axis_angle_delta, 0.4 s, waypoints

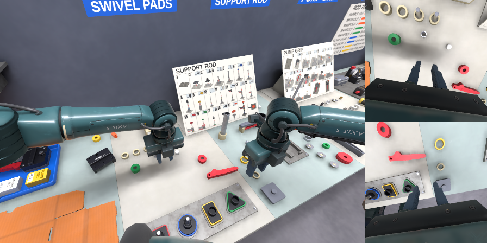R 338 -300 107, -1 0 -100, 19 -98 0, 35. L 467 -43 77, 14 1 -99, 12 -99 0, 28. Base. Camera 112 -20 540, 74 -18 -65, -23 -97 0

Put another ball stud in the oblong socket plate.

right position: 0.0 0.0 0.0
left position: 12.4 1.9 -0.8; rotation: 0.01 0.00 1.00 12.7
base: 0.0 0.0 0.0
